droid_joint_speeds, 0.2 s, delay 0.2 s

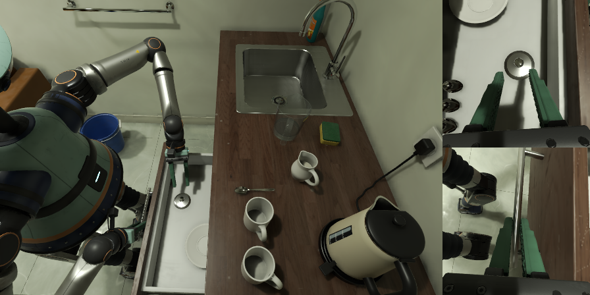R joints 1 50 -48 142 -141 65 -28, 229 -71 36, 15 55 -82, 98 0 18, 12. L joints 95 50 -125 122 -95 26 -15, 359 78 77, 9 -58 -81, -99 -13 -1, 38. Torso joints 326. Camera 518 -319 878, -1 58 -81, 100 3 1

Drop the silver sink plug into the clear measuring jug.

[0.00, 0.00, 0.00, 0.00, 0.00, 0.00, 0.00, 1.00, -0.32, -0.27, 0.10, -0.21, -0.45, -0.05, 0.39, 0.52, 0.000]
